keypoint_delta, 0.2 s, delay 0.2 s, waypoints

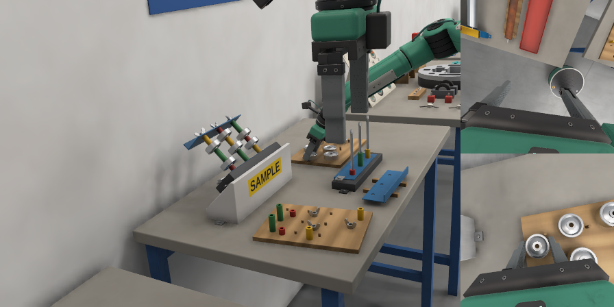R 217 581 1623, -40 88 24, 53 1 85, 48. L 121 158 556, 0 100 0, 43 0 90, 110. Base. Camera 611, -3 32 95, 99 10 0

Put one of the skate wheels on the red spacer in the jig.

R499478500507501508496501491 L500500500499501501499500501 B500500500
